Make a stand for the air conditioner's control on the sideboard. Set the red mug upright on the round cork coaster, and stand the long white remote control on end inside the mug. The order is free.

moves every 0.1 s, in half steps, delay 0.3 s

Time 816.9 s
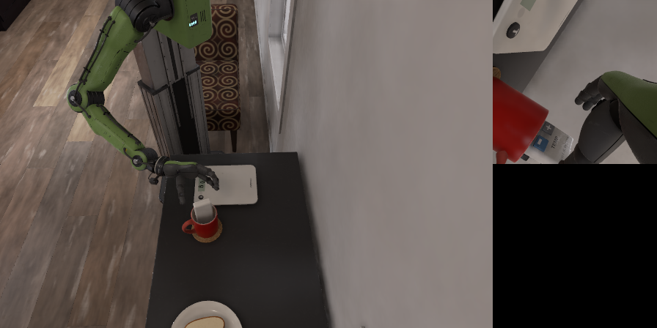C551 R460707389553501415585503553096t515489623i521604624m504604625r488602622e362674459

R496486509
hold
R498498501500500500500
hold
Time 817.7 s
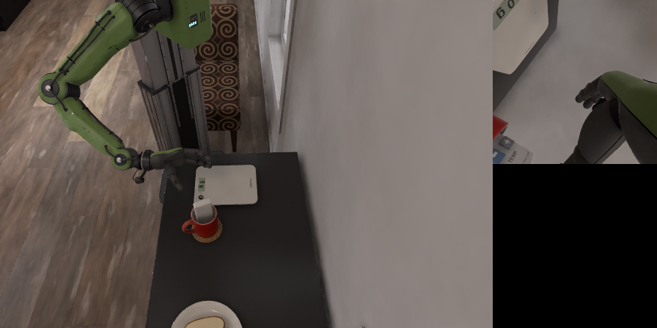C551 R458699397576501435565502576096t515487623i521606624m504606625r488607622e355659448

hold
hold
hold
hold
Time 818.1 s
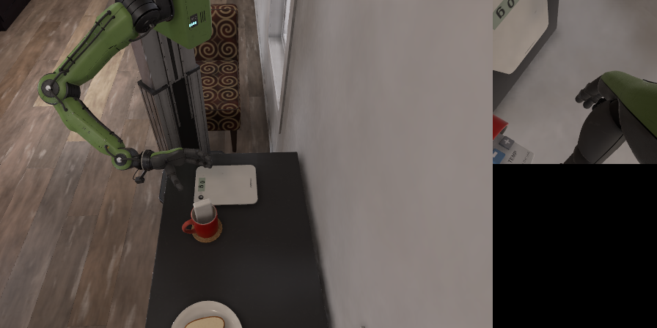C551 R458699397575501434566502575096t515487623i521606624m504606625r488607622e355659448

hold
hold
hold
hold
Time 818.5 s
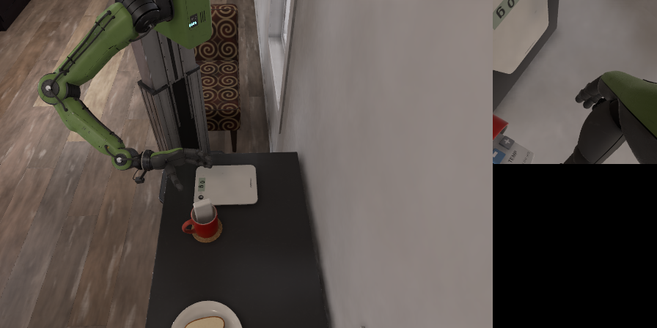C551 R458699397575501434566502575096t515487623i521606624m504606625r488607622e355659448

hold
hold
hold
hold
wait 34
done
